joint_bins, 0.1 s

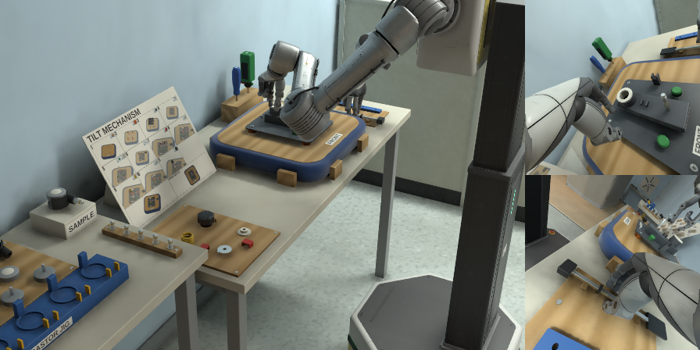R joints 22 61 -52 96 98 -50 -75, 466 -338 22, 0 0 -100, 0 100 0, 28, tips 15 29 134, 26 72 135, 6 73 135, -11 43 71. L joints 35 32 -55 109 28 -66 32, 597 47 170, 1 0 -100, -79 61 0, 18, tips 15 -27 134, 16 -75 136, 7 -47 80, -11 -44 71. Torso joints 869. Base. Camera -458 1999 1116, 43 -77 -48, -87 -49 0

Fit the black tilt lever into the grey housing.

128 128 128 128 128 128 128 68 128 128 128 128 128 128 128 128 128 128 128 128 123 140 129 134 138 137 116 45 128 128 128 128 128 128 128 128 128 128 128 128 128 128 128 128
